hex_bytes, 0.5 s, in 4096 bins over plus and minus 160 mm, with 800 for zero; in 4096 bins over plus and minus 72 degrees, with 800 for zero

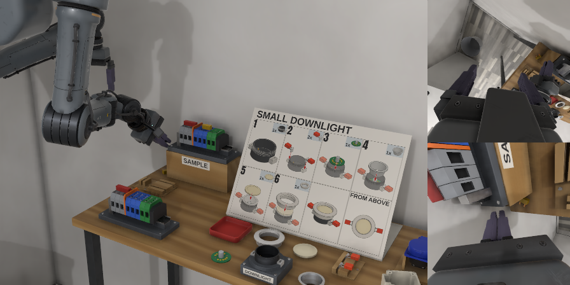R -154 601 1570, 46 69 55, -45 72 -53, 5. L -367 439 1623, 0 100 0, 98 0 -20, 94. Base. Camera 707, 0 36 93, 100 0 0

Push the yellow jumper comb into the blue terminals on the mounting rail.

8069B49A0800800800EB0800800800800800800000800800800
